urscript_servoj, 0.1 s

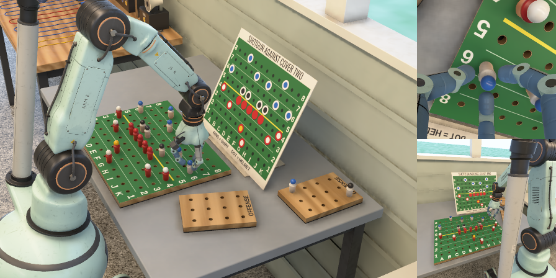R joints -5 5 125 5 40 -89, 346 49 62, -1 8 -100, 1 100 8, 29, tips 0 -23 147, 19 12 146, -19 11 146. Torso joints 162. Base. Camera -284 -1264 1092, 39 74 -55, 89 -46 1
servoj([-0.0835, 0.0874, 2.1777, 0.0946, 0.6920, -1.5563])
rq_move(204)
set_thumb([0.000, -0.023, 0.147])
set_index([0.019, 0.012, 0.146])
set_middle([-0.019, 0.011, 0.146])
set_torso([0.162])
set_base([0.000, 0.000, 0.0000])

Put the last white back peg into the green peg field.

servoj([-0.0480, 0.0414, 2.1307, 0.0948, 0.7869, -1.5850])
rq_move(203)
set_thumb([0.000, -0.023, 0.146])
set_index([0.020, 0.012, 0.146])
set_middle([-0.020, 0.011, 0.146])
set_base([0.000, 0.000, -0.0001])
